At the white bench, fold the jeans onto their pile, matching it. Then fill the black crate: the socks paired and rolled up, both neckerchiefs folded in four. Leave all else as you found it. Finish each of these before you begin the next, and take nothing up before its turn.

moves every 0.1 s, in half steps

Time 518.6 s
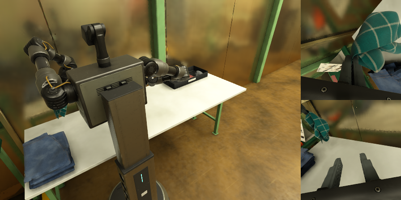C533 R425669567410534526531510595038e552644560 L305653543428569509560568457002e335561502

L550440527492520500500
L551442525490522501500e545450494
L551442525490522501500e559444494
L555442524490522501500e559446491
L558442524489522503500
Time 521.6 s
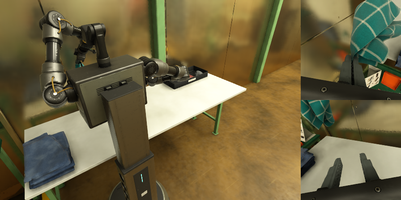C533 R425669567410534526531510595038e552644560 L358608563438571533511550414002e375531492

hold
hold
hold
hold
hold
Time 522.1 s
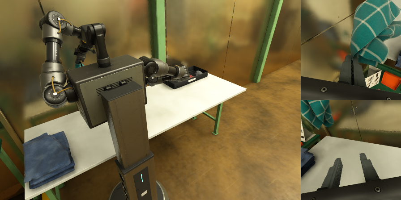C533 R425669567410534526531510595038e552644560 L358608563438571533511550414002e375531492

hold
hold
hold
hold
hold
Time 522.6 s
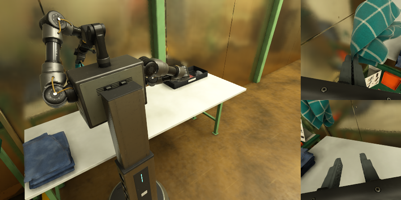C533 R425669567410534526531510595038e552644560 L358608563438571533511550414002e375531492

hold
hold
hold
hold
hold
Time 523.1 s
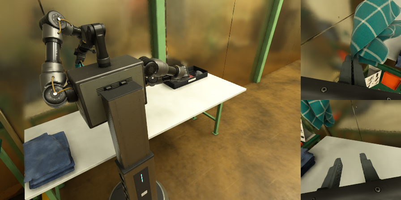C533 R425669567410534526531510595038e552644560 L358608563438571533511550414002e375531492

hold
hold
hold
hold
hold
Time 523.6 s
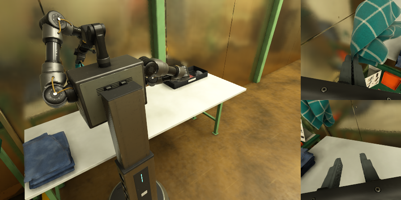C533 R425669567410534526531510595038e552644560 L358608563438571533511550414002e375531492

hold
hold
hold
hold
hold
hold
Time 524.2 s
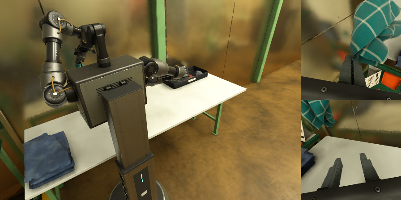C533 R425669567410534526531510595038e552644560 L358608563438571533511550414002e375531492

hold
R484502493501496501500 L499514499
R470504487500492503500 L499530499e489516517
R463506486500490503500 L500540500e486522523
R462506487500488503500 L499540501e487522521
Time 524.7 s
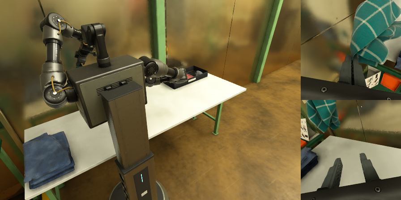C533 R420670565408533521526510596038e548648560 L358614562438571533511550414002e373534495

R463506486500488503500 L500540500e486524523
R465506484500490503500 L501538499e487524521
R465506482501490504500 L501536499
R463506483501490504500 L500538497
R463506486500490503500 L499538499
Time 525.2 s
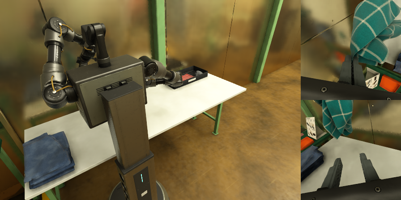C533 R410672561405530513516510598038e540655562 L358624562438571533511550414002e371539500

R463504486500488503500 L500540500
R465506484500488503500 L499540501
R467506484500490503500 L500536500
R479502490500494503500 L501522499
hold
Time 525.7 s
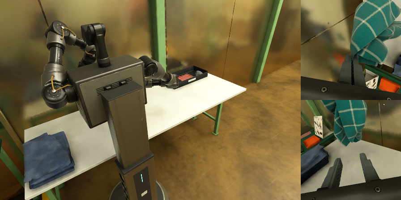C533 R403673558404528505508510599038e533660563 L357632563438571533511550414002e370545504

R500500500
hold
hold
hold
L497500500
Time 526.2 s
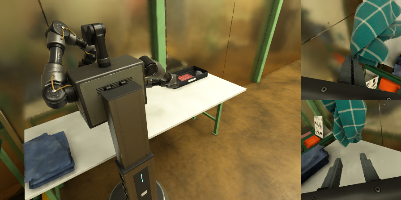C533 R403673558404527505508510599038e533660563 L358632562438571533511550414002e370545504

L497500500
L497500500
hold
hold
hold
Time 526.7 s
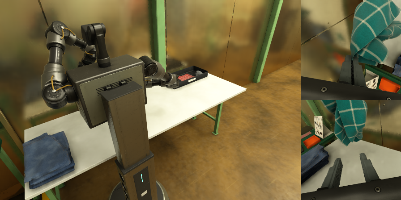C533 R403673558404527505508510599038e533660563 L357632563438571533511550414002e370545504

hold
hold
hold
hold
hold
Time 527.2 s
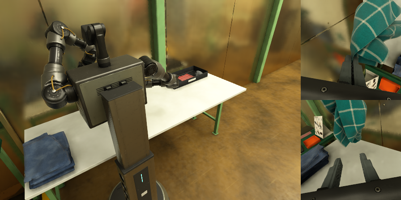C533 R403673558404527505508510599038e533660563 L357632563438571533511550414002e370545504

hold
hold
hold
hold
hold
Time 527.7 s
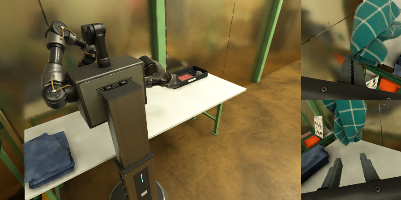C533 R403673558404527505508510599038e533660563 L357632563438571533511550414002e370545504

hold
hold
hold
hold
R482508493501510507500
R463516486503520517500
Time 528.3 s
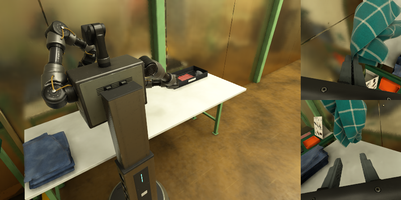C533 R402674558404526507510510599038e532663561 L357632563438571533511550414002e370545504

R455524480503526520500
R456522482503528520500
R458524483503530520500
R456524485504530521497
R458524483504530521500
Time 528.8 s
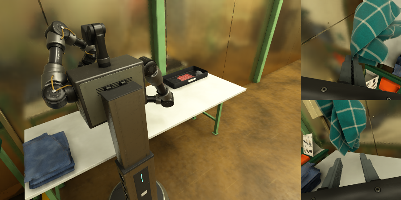C533 R392679554404510528529511595038e519686533 L357632562438571533512550414002e370545504

R458524483503528520497
R460524483503528520500
R458524483503528520500e428528419
R459524482503528520500e424518452
R460522483503528520500e419514459
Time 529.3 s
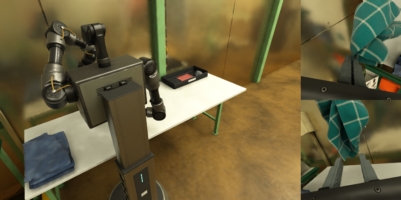C533 R380686549415491552550516585035e501695511 L357632562438571533511550414002e370545504

R460524483503528520500e416510442
R462524482503528520500
R462524482503528520500
R465522482503526520500
R476514487501516513500
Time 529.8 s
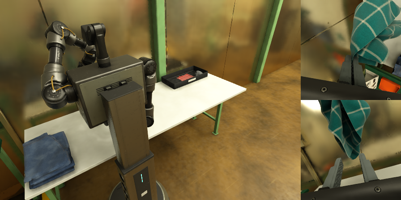C533 R370692545433475570566524571035e479696495 L357632562438571533511550414002e370545504

hold
hold
hold
hold
hold
